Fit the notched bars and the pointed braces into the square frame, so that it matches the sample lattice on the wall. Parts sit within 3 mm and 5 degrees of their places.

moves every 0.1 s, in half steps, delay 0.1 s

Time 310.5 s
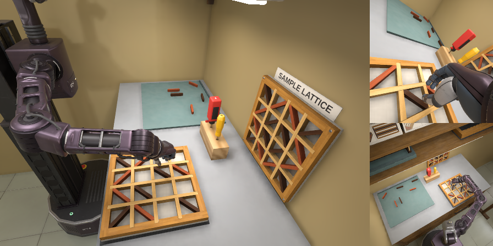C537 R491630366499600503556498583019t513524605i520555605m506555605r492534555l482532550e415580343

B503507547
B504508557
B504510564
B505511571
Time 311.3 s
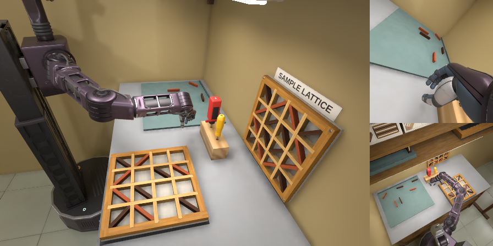C537 R510630426498600503525498597019t513524605i520555605m506555605r492534555l482532550e446580379

B505513584
B505513581
B505512578
B504511574
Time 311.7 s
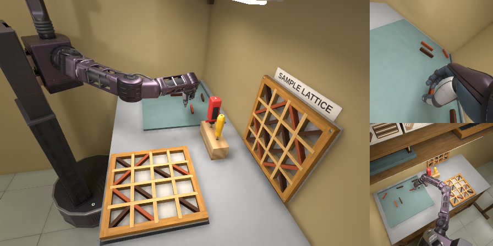C537 R511630465497600502504498600019t513524605i520555605m506555605r492534555l482532550e460580409

B504510568
B504509560
B504508551
B503506540
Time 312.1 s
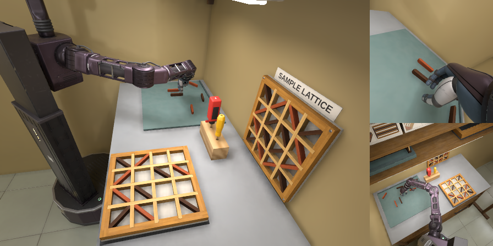C537 R504630506497600501482498598019t513524605i520555605m506555605r492534555l482532550e465580436

R498498499 B502504529
B501503519
hold
hold
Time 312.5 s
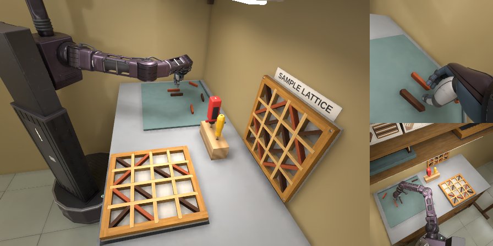C537 R498630522497600501473498596019t513524605i520555605m506555605r492534555l482532550e466580449

hold
hold
hold
hold
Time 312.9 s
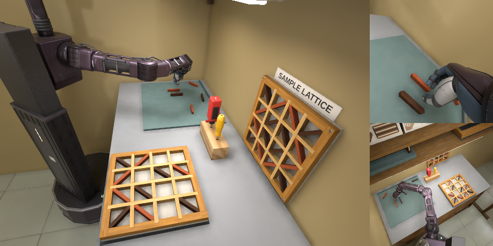C537 R498630522497600501473498596019t513524605i520555605m506555605r492534555l482532550e466580449

E492500
E468500
E435500
E402500
E381500
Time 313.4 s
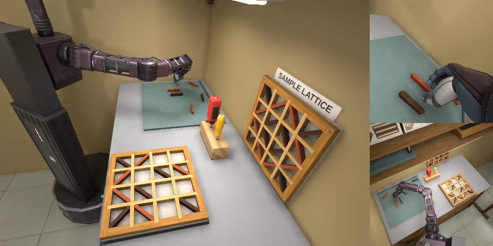C537 R498630522497600501473498596019t513524605i520555605m506555605r492534555l482532550e466580449

E378500
E394500
E427500
hold
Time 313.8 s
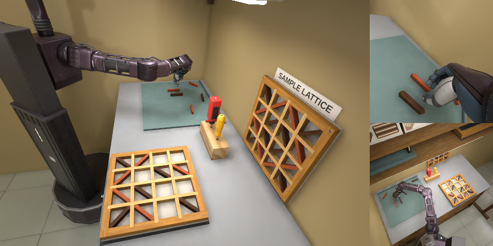C537 R498630522497600501473498596019t513524605i520555605m506555605r492534555l482532550e466580449

hold
hold
hold
hold
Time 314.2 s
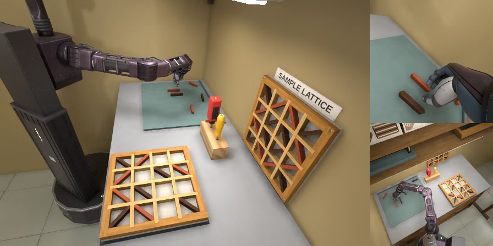C537 R498630522497600501473498596019t513524605i520555605m506555605r492534555l482532550e466580449

hold
R504498500500508500500
R510498497500516500500
R520500494500526500500
R527500492500536498500
R535500491500548498500
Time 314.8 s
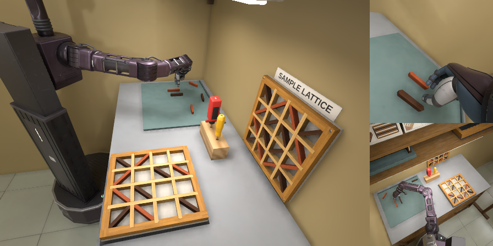C537 R500630521497600501482498598019t513524605i520555605m506555605r492534555l482532550e466580448

R541500491500558498500
R547500488498564498500
R547500488498564498500
R547500488500564498500
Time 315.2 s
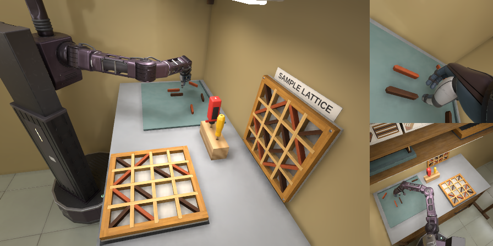C537 R509631519498600502519499598019t513524605i520555605m506555605r492534555l482532550e465579445

R547500488500564498500
R547498490500564498500
R547500490498564498500
R547500490498564500500
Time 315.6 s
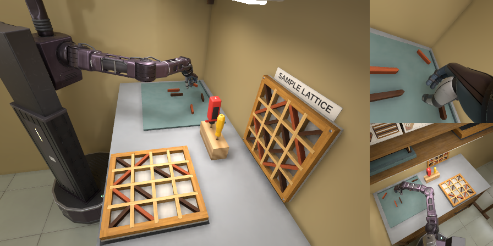C537 R518631517499600502559499581019t513524605i520555605m506555605r492534555l482532550e465579445

R547502490498564500500
R547500490498564498500
R547502490498562498500
R545504488498562498500e506500550
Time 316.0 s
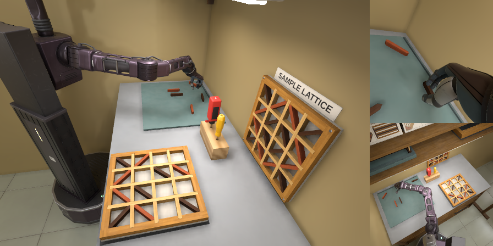C537 R528631515499600501587500549019t513524605i520555605m506555605r492534555l482532550e466580450

R543508489498560500500
R537510491498552500500
R530514494498540500500
R518516495498528498500
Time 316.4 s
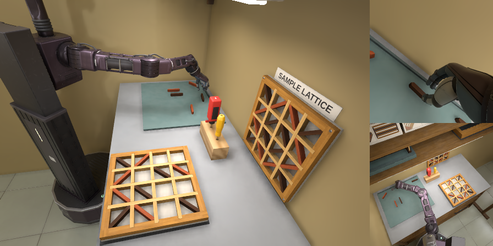C537 R537633513499600501599500512019t513524605i520555605m506555605r492534555l482532550e467580460

R510514497498518498500
R502508498
hold
hold
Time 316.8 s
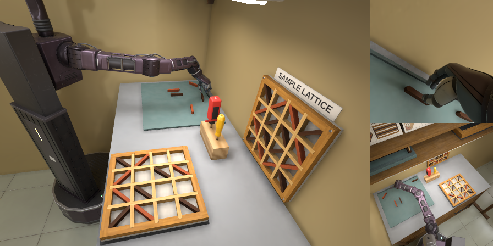C537 R540635512500600500600500498019t513524605i520555605m506555605r492534555l482532550e467582467

hold
R496512500502494500500
R494524500502488500500
R492534499500486500500
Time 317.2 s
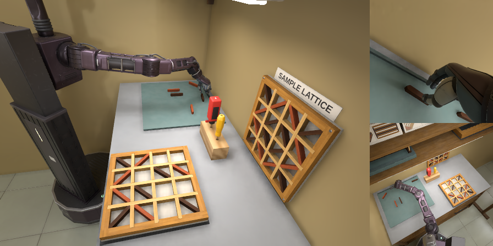C537 R540637512500600500600500500019t513524605i520555605m506555605r492534555l482532550e467582466

R494534498500488500500
R494532498
R496526500
R496518500500498500500
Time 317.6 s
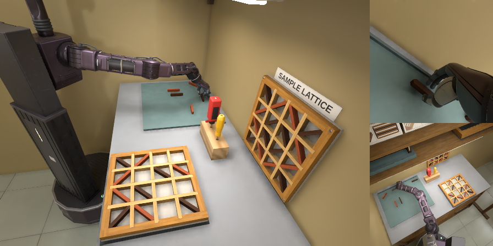C537 R539644512500600500600500506019t513524605i520555605m506555605r492534555l482532550e467585465

R498510500
hold
R498502498
hold
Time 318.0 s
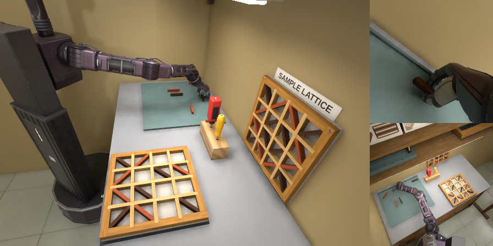C537 R540646512500600500600500507019t513524605i520555605m506555605r492534555l482532550e467586466

hold
R496498500
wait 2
Rt500505500i500494500m500495500
hold
Rt500506500i500494500m500494500
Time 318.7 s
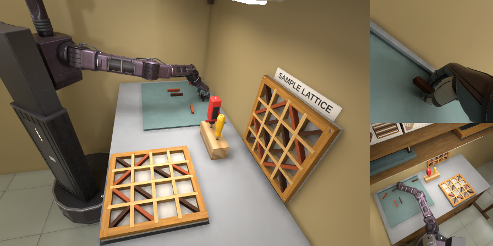C537 R539646512500600500600500507014t513526605i520552606m506553606r492534555l482532550e467586466

Rt500505500i500494500m500494500
Rt500501500i500499500m500496500
Rt500506498i499497498m499498498
Rt501510496i499496498m499497497r500500497l501500498
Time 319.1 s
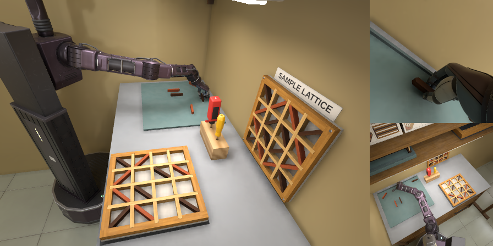C537 R540646512500600500600500507010t513527605i520549606m506549606r492534555l482532550e467586466

hold
Ri499495499m500496499l501500498
Rt501509498m500495499r500500498l501500498
Rr500500498
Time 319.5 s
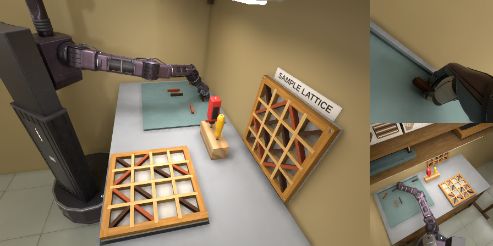C537 R539646512500600500600500507008t513529604i520549606m505550606r492534553l483532548e467586466

hold
R498492500r500500498l500500498
R498478500
R496460494
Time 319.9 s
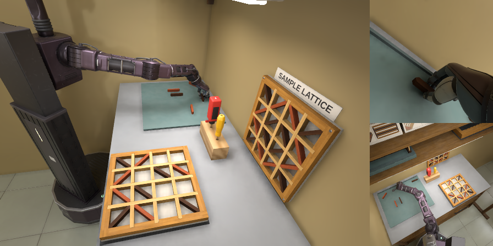C537 R540646512500600500600500507008t512528605i520549606m505549606r492534550l483532546e467586466

R493444487500502498500
R487438463502506498500r500501499l500501499
R476444432502512496500
R470456402502514496500
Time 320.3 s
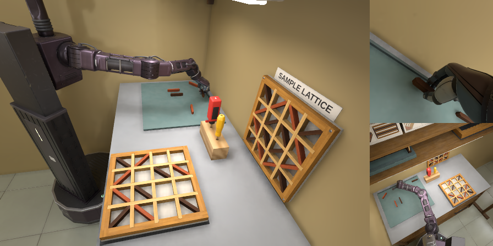C537 R538635507501600501600499505008t512528605i520549606m505549606r492534549l482533545e467582459

R465470390502516496500
R465482386502516496500r500501499l500501500
R465490388502516494500
R465494386500516494500
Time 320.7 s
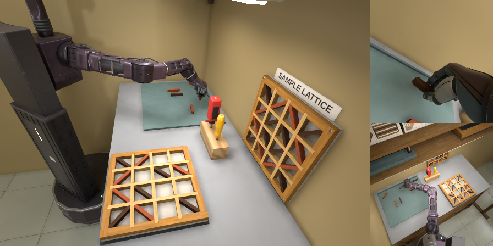C537 R532630486505600502600495494008t512528605i520549606m505549606r492535549l482534544e463577438

R465496388500518496500
R465498388500518496500e453480419
R465498388500516494500
R465500388500516494500
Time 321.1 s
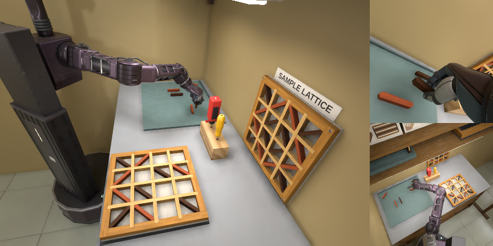C537 R526629464510600501598491482008t512528605i520549606m505549606r492535548l482534544e455572420

R465500388500518494500
R465500390500518496500
R465500392500516496500e439486445
R465498390500516494500
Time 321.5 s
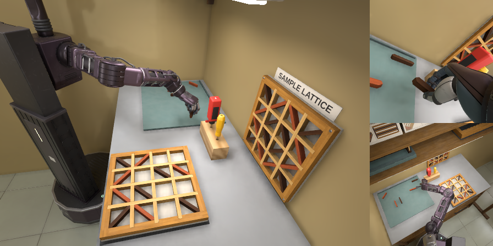C537 R519630442514599500595487471008t512528605i520549606m505549606r492535548l482534544e444567407

R467500390500516494500
R467500388498518494500
R467500390498518494500
R465502394498516494500
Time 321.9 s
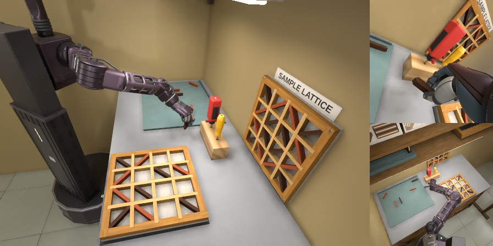C537 R513630419518598497590483461008t512528605i520549606m505549606r492535548l482534544e431565398

R465504392498516494500
R467508392498516494500
R470512396498516494500e452516478
R473520412498514496500
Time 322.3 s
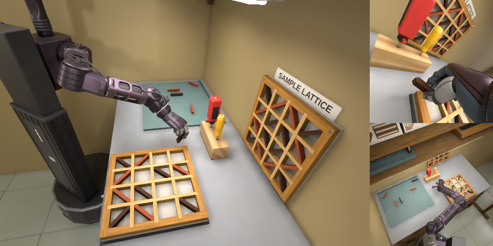C537 R507631398521598494585479451008t512528605i520549606m505549606r492535548l482534544e420564392

R478528431498512496500
R487530457
R492526481
R498518498
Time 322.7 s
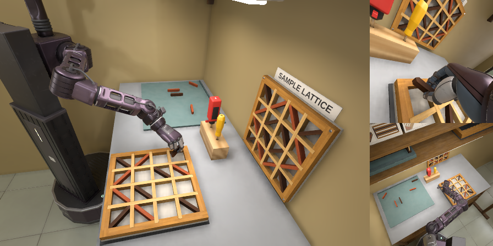C537 R503636385523597492581476446008t512528605i520549606m505549606r492535548l482534544e414569389

R498508504
hold
hold
hold
hold
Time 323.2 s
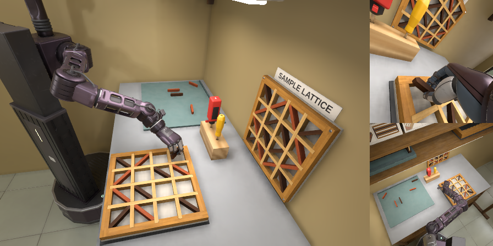C537 R503638385523597492581476446008t512528605i520549606m505549606r492535548l482534544e414571389

hold
R500498504
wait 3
R500502502500502498500
R500506504502502496500
R500510504502504496500
R500510504502504496500
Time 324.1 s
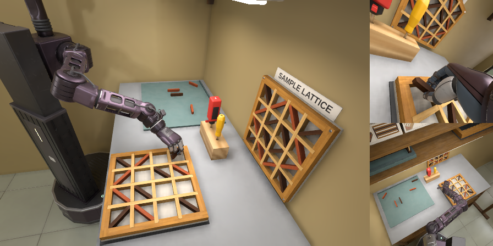C537 R503639385524597492580476445008t512528605i520549606m505549606r492535548l482534544e414572389

R502510502
R500508502500502498500
R500508502
R496504500
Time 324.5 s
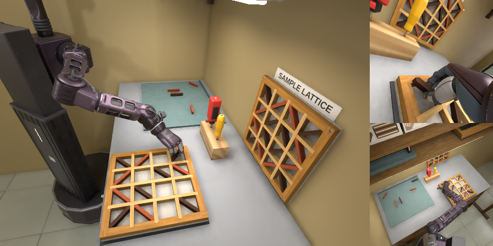C537 R504641385526596492578474443008t512528605i520549606m505549606r492535548l482534544e414575389

R496502498496500500500
R498502498492500505500
R500504502489500509500
R500502504495500508500
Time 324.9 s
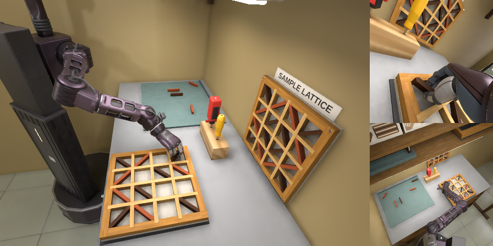C537 R503642384526596490578474444008t512528605i520549606m505549606r492535548l482534544e414575389

R498502504501500510500
R500500502509500515500
R504502500514500523500
R506502500516500525500
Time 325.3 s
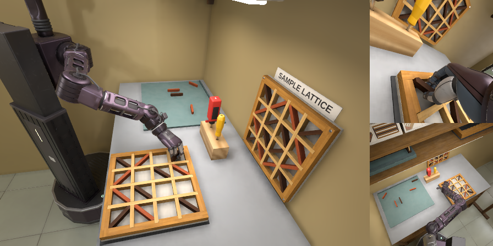C537 R503643384517598490580480444008t513529605i520549606m505549606r492535548l482534544e418572390

R504502500514500523500
R502502502509500513500
R502506502504500506500
R500510504
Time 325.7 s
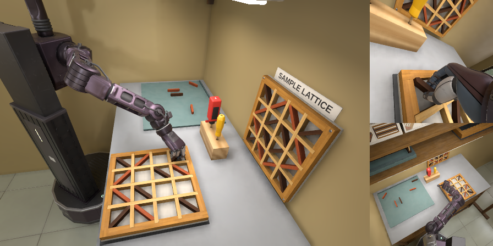C537 R504644384503600499582497443008t513528605i520549606m505549606r492535548l482534544e425565394

R500512504
R498510504
R498506502
hold
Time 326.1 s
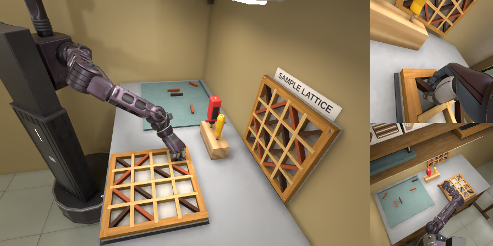C537 R504646384502600500582498443008t512528605i520549606m505549606r492535548l482534544e426567394

hold
Rt501507498
Rt500503499i500498499m500498499
Rt500499500i500501500m500501500
Rt500497500i500503500m500503500
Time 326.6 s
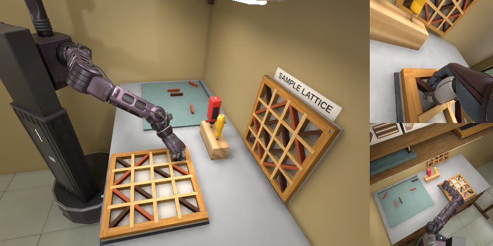C537 R504646384502600500582498443009t512528605i520549606m505550606r492535548l482534544e426567394

Rt500495500i500505500m500505500
Rt500494500i500506500m500506500r500499502l500500501
Rt500494500m500505500r500499504
Rt501494500i500502500r500499503l501498503
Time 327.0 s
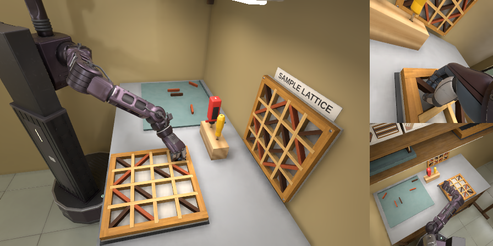C537 R504646384502600500582498443017t512525604i520555606m505553605r492535549l482534545e426567394

Rm500504500l501498503
Ri500499499r500500502
Rm500505500
R500498502t500499500r500500502l500500501
R500496500m499505501l500500501
R500490500t500501501m499505502r500500502l500500501
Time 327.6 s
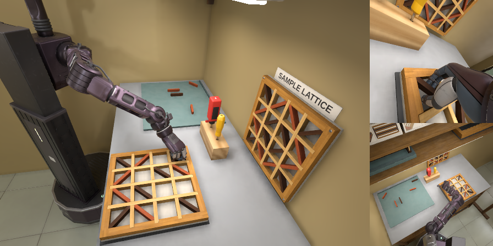C537 R504646384502600500582498443021t513521604i520555605m505554604r492534553l482532548e426567394

R500480500t500502500l500500501
R498464500t500503500m500504502
R498448502
R498442504m501498500l500501501
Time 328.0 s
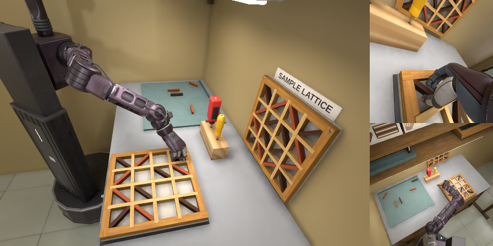C537 R504643384502600500582498443022t513522604i520555605m505559606r492534555l482532549e425564394

R498444504m500497499
R498456502m500497499
R500470502
R500484502
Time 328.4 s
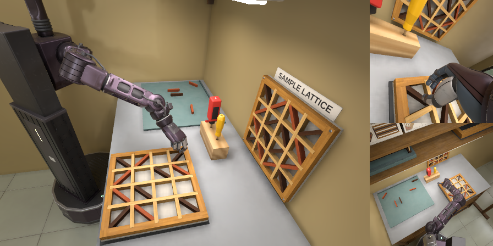C537 R504632384502600499582498443019t513523604i520555605m505556605r492534555l482533550e423558394

hold
hold
hold
B501500503
B503502514
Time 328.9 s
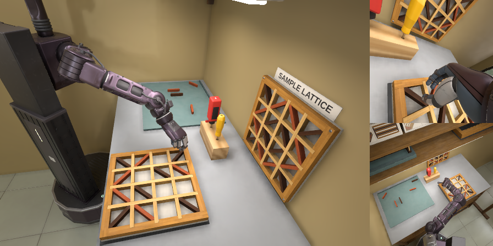C537 R504630384502600500582498443019t513523604i520555605m505556605r492534555l482533550e422557394

R498498504 B506504531
B509506549
B512508561
B513509567
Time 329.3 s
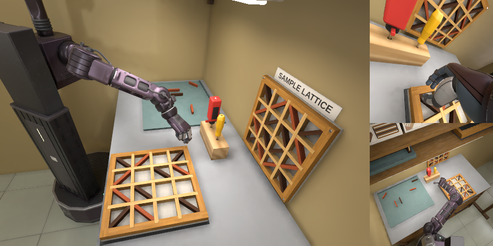C537 R509630399503600500586498449019t513523604i520555605m505556605r492534555l482533550e427557403

B512509565
B511507557
B508505544
B505503525
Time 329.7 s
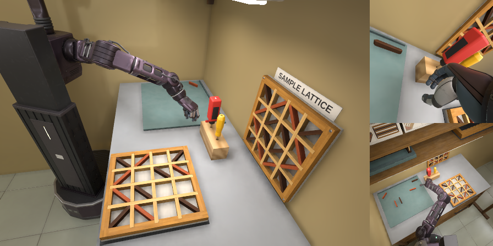C537 R518630436502600500594498466019t513523604i520555605m505556605r492534555l482533550e436557425

hold
hold
hold
hold
